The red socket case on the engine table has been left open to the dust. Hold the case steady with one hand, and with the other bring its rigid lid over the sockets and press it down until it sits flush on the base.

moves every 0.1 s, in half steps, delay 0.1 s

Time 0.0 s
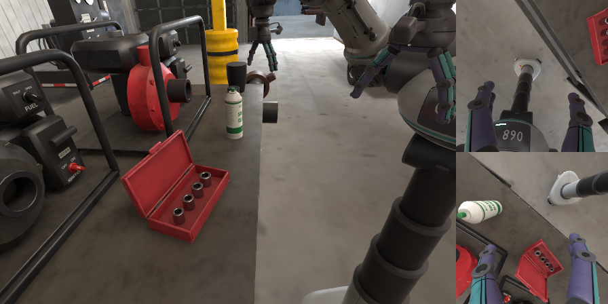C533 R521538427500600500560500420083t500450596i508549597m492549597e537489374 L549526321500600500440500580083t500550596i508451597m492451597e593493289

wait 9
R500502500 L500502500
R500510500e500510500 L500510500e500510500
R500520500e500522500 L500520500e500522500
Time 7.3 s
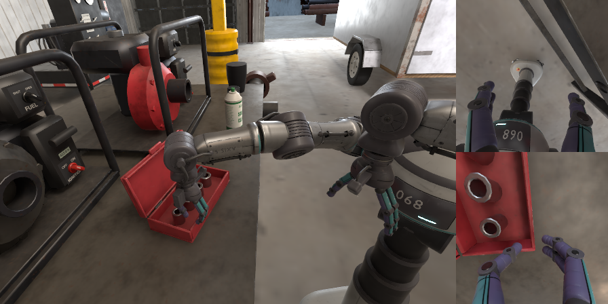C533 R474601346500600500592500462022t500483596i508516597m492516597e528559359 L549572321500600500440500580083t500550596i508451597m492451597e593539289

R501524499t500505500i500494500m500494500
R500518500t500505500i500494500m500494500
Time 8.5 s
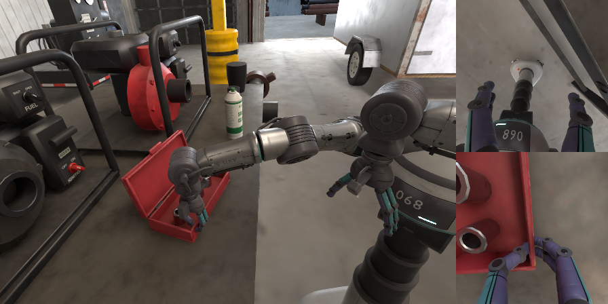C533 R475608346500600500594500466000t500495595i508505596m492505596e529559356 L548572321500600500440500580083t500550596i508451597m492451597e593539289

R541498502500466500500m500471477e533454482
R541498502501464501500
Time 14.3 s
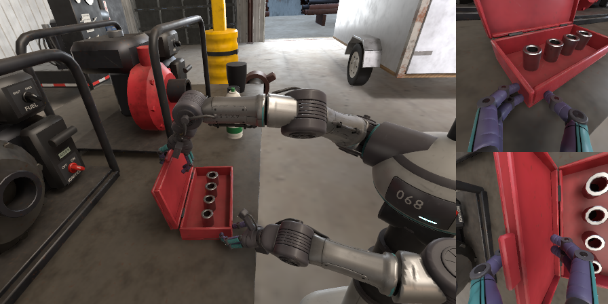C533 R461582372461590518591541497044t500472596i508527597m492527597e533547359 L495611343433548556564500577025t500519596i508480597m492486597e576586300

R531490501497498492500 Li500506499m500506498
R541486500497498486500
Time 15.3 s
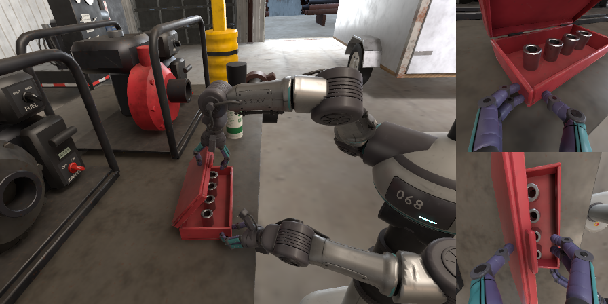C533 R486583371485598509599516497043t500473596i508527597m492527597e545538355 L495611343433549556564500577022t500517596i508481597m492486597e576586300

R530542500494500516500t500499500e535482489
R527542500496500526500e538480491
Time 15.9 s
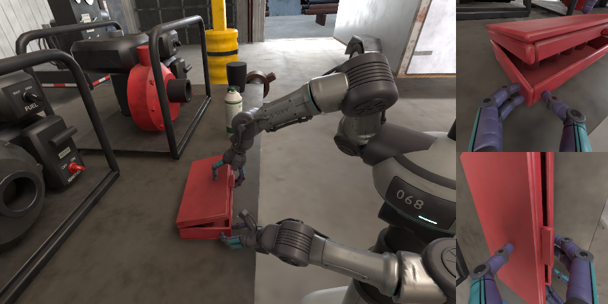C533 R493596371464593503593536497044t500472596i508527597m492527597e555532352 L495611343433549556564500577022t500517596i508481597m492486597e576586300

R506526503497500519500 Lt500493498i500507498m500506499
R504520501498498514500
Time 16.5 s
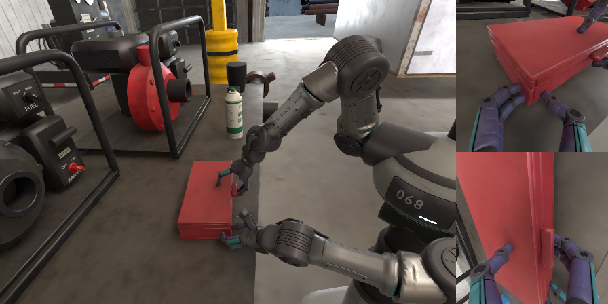C533 R494603371448585502585552497045t500471596i508527597m492527597e554527362 L495611343433549556564500577020t500516596i508482597m492487597e576586300

hold
hold
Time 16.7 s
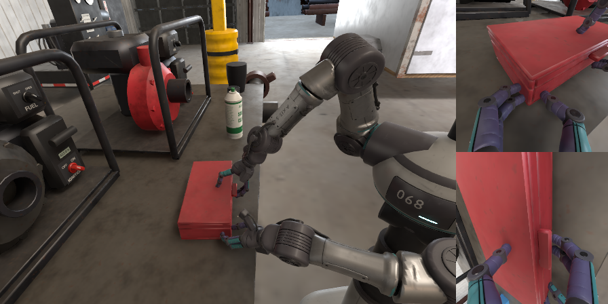C533 R495604371448585502585552497047t500469596i508527597m492527597e554526365 L495611343433549556564500577019t500515596i508482597m492487597e576586300

R496498502499502501500t500501500i500503500m500503500 Li500505499m500505498
R494492497499504504500t500497500i500506500m500507500 L500498503t500501500i500501500m500499500
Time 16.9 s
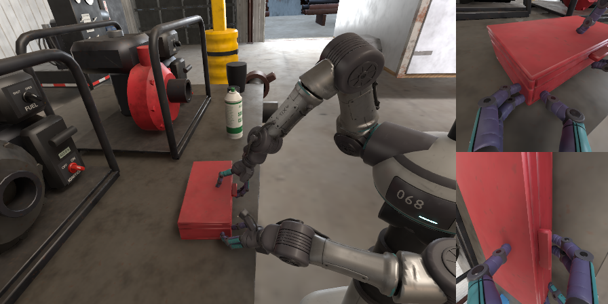C533 R494604371448585502585553497046t500469596i508527597m492527597e553526366 L495611343433549556564500577019t500515596i508482597m492487597e576586300

R490496469502506507500t500492500i500509500m500510500 L504494498t500512501i500490501m500487501
R486502444500506508500t500489500i500511500m500511500 L511490494t500520500i500484500m500479500
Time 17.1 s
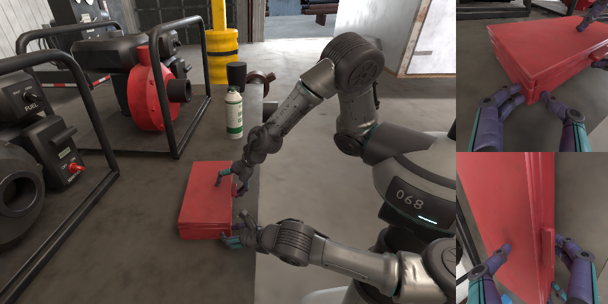C533 R494603371446584502584554496048t500470596i508530597m492529597e554525366 L495611343433549556564500577019t500515596i508482597m492487597e576586300

R480506454500506508500 L523482481t500519500i500484499m500480499
R471506482500506508500 L534472472i500490499
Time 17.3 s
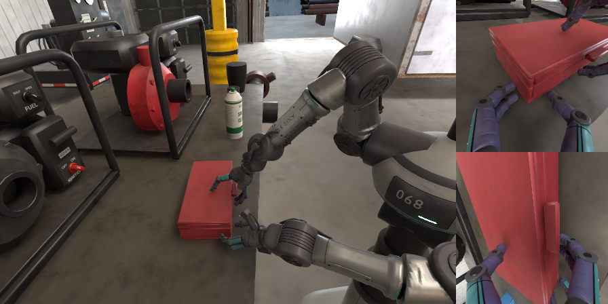C533 R492603364443582504582557494064t500462596i508537597m492537597e556528358 L496610342433549556564500577043t500528597i508472597m492474598e576585297

R459502495500506508500 L541462467
R450500495500506508500 L544456464
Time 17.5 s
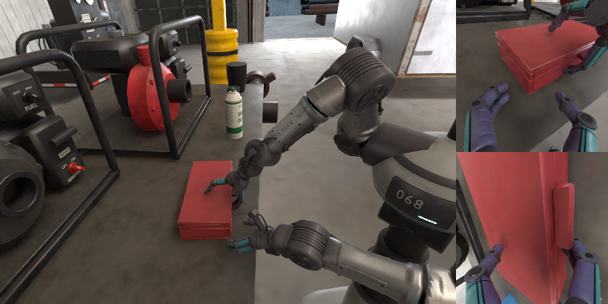C533 R489604363441580506580559492072t500459596i508542597m492543596e554531356 L500606338433549556564500577057t500535596i508466597m492466597e578583291

R452498494502506510500 L539460466m500499500
R463496496500504508500i500496501m500496501 L529468475
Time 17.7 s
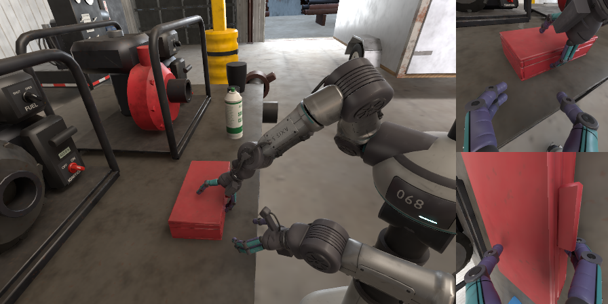C533 R483604362439579508578562490073t500459596i508544596m492544596e552534352 L505602334433548556564500577059t500536596i508465597m492465596e581578284

R486496498500502506500i500495501m500495501 L516482488
R506496497i500494501e505492507
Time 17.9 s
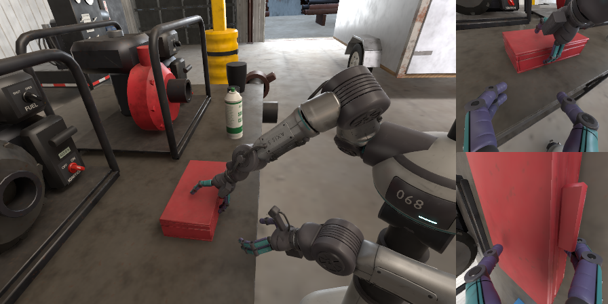C533 R481604362437577508577563490073t500459596i508544596m492543596e551537350 L507599332433548556564500577060t500536596i508465597m492465597e583576279

R522492496i500494501m500494501e515478513 L500498500
R534484496m500498500e527476509 L500498500
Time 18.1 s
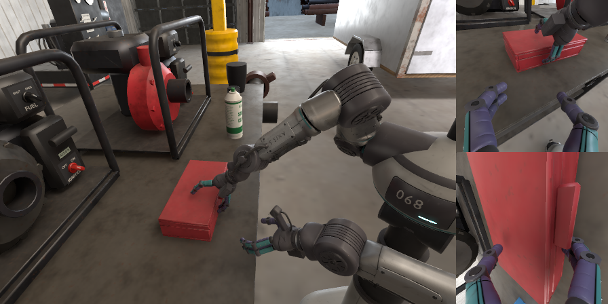C533 R482603361436577509576564489070t500459596i508540597m492540597e551536351 L508599332433549556564500577060t500536596i508465597m492465597e584575278

R541466494i500501500m500501500e552482488
R541448494e567486480
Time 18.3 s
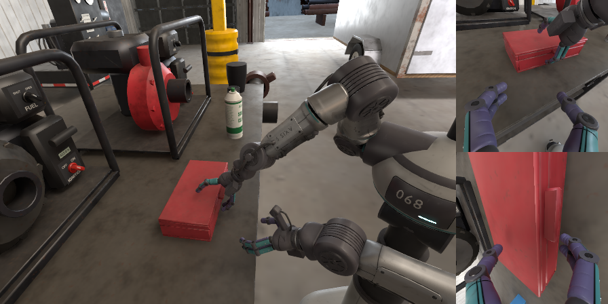C533 R485601361436577509576564489068t500458596i508538597m492538597e554533352 L508598332433549556564500577060t500536596i508465597m492465597e584575278

R535434494e564476499
R527430497e552468520
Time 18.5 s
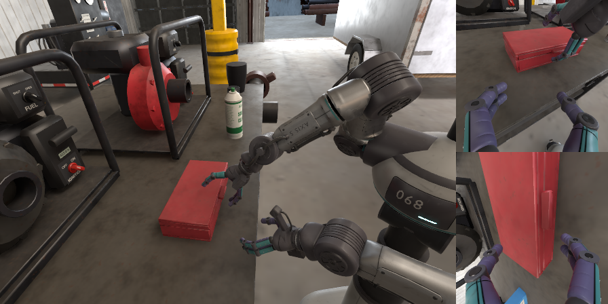C533 R490595360436576509576564490070t500459596i508540597m492540597e561532350 L508598332433548556564500577060t500536596i508465597m492465597e584575278

R518440501e539472525
R511454499e526482519
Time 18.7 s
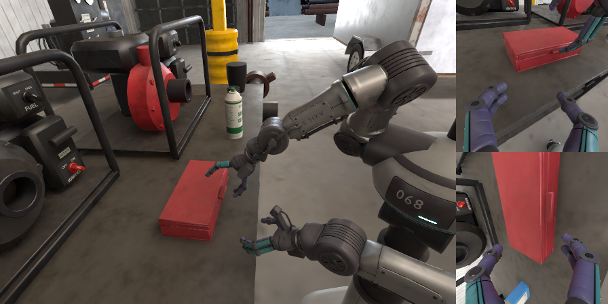C533 R492587360436576509576564489070t500459596i508540597m492540597e567528352 L508598332433549556564500577060t500536596i508465597m492465597e584575278

R506474500e515490511
Re504496504
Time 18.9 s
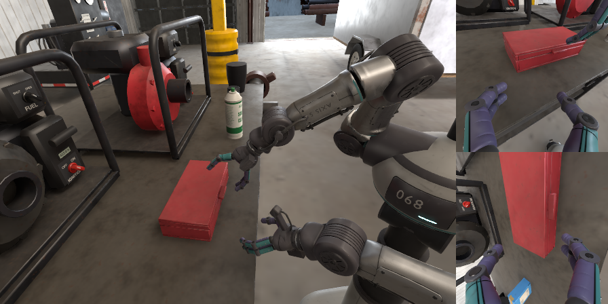C533 R493583360436577509576564489070t500459596i508540597m492540597e570526354 L508598332433549556564500577060t500536596i508465597m492465597e584575278

R500498500
hold
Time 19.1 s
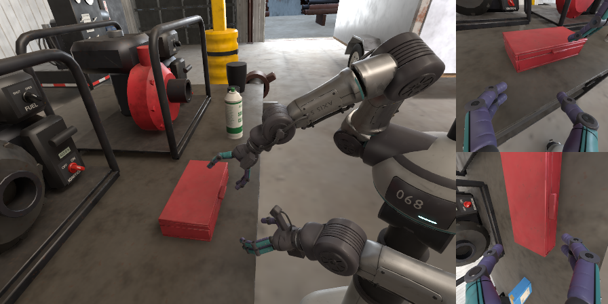C533 R493583360436577509576564489070t500459596i508540597m492540597e571526355 L508598332433549556564500577060t500536596i508465597m492465597e584575278

hold
hold
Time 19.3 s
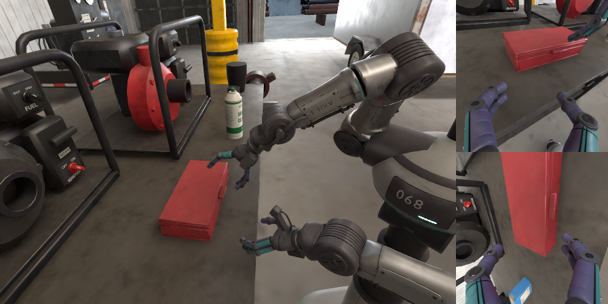C533 R493583360436577509576564489070t500459596i508540597m492540597e571526354 L508598332433549556564500577060t500536596i508465597m492465597e584575278

hold
hold
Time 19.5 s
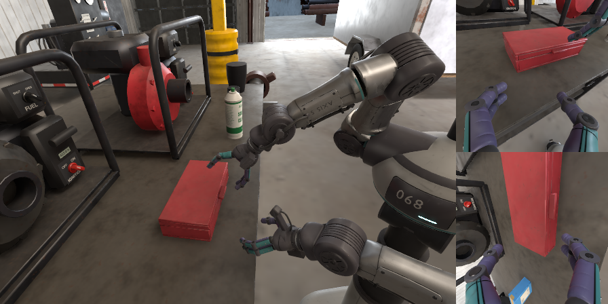C533 R493583360436577509576564489070t500459596i508540597m492540597e571526354 L508598332433549556564500577060t500536596i508465597m492465597e584575278

hold
hold
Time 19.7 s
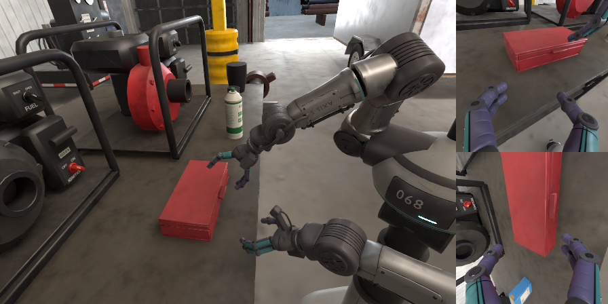C533 R493583360436577509576564489070t500459596i508540597m492540597e571526354 L508598332433549556564500577060t500536596i508465597m492465597e584575278

done
